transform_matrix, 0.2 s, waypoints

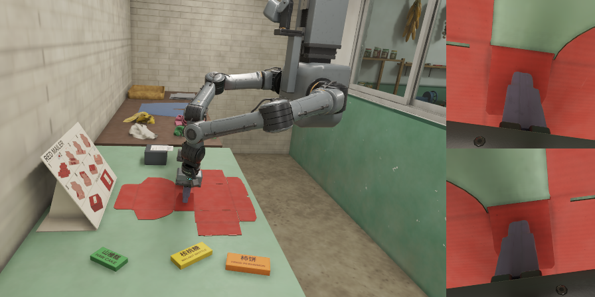R 555 2 42, 13 13 -98, -98 14 -11, 0. L 585 201 43, 9 -16 -98, 98 -14 11, 0. Base. Camera 777 1308 643, -27 -91 -32, -96 26 7
right matrix: -0.127 -0.983 0.132 0.555 -0.981 0.144 0.127 0.002 -0.144 -0.113 -0.983 0.042; gripper: 0.000
left matrix: 0.154 0.984 0.088 0.585 0.977 -0.139 -0.162 0.201 -0.148 0.111 -0.983 0.043; gripper: 0.000
base: 0.000 0.000 0.000

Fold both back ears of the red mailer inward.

right matrix: -0.134 -0.989 0.059 0.559 -0.976 0.142 0.167 0.021 -0.173 -0.035 -0.984 0.029
left matrix: 0.146 0.989 0.007 0.583 0.974 -0.142 -0.175 0.181 -0.172 0.032 -0.985 0.030
